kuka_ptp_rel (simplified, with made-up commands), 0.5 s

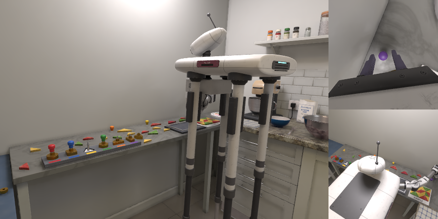R joints 72 93 -88 50 -96 80 -150, 742 -541 927, 16 -19 -97, -78 -63 -1, 47. Torso joints 622. Base. Camera -644 982 1320, 76 -62 -19, -63 -78 2

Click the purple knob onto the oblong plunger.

PTP_REL {A1 1.18, A2 -1.13, A3 -0.77, A4 3.17, A5 -0.66, A6 -1.16, A7 1.66}
